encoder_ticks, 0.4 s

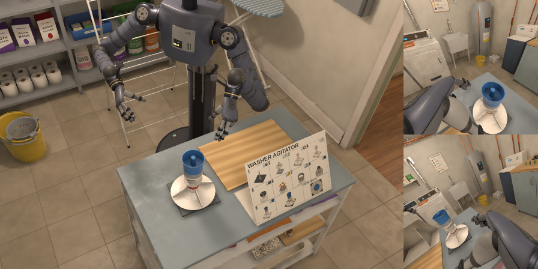R joints 32 43 -39 116 -113 41 -119, 503 -34 290, -12 88 -47, 99 13 0, 96, tips 15 -12 123, 21 106 124, 4 106 125, -13 107 122, -28 104 102. L joints 24 40 10 126 37 -102 63, 513 344 349, 31 -39 -87, -78 -62 0, 96, tips 16 12 123, 24 -106 124, 6 -106 125, -10 -41 64, -22 -39 58. Torso joints 785. Base. Camera 1506 731 1455, -62 -28 -73, -43 90 2
2410,2532,1605,3372,757,2520,691,96,15,-12,123,21,106,124,4,106,125,-13,107,122,-28,104,102,2319,2499,2157,3485,2474,884,2760,96,16,12,123,24,-106,124,6,-106,125,-10,-41,64,-22,-39,58,785,0,0,2048

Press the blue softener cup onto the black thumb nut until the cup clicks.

2410,2533,1605,3373,757,2521,693,96,15,-12,123,21,106,124,4,106,125,-13,107,122,-28,104,102,2316,2510,2160,3488,2487,883,2767,96,15,12,123,24,-107,125,6,-107,125,-10,-40,66,-21,-39,60,784,0,0,2048
